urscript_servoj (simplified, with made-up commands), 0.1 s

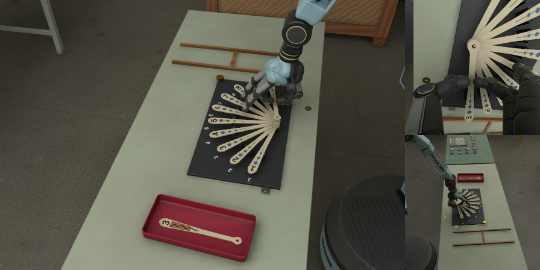R joints 14 24 0 130 6 17 -16, 570 -117 59, 16 -1 -99, 98 -7 16, 5, tips 0 -17 158, 30 95 176, 0 12 160, -30 94 177. Torso joints 507. Camera 855 937 1008, -3 -70 -71, -100 8 -4
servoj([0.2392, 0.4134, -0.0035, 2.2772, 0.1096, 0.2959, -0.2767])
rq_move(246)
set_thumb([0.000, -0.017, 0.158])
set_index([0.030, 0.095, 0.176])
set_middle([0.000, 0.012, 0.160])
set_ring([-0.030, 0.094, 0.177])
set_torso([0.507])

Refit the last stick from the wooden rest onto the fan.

servoj([0.2416, 0.4193, -0.0007, 2.2779, 0.1095, 0.2893, -0.2807])
rq_move(255)
set_thumb([0.000, -0.014, 0.157])
set_middle([0.000, 0.004, 0.156])
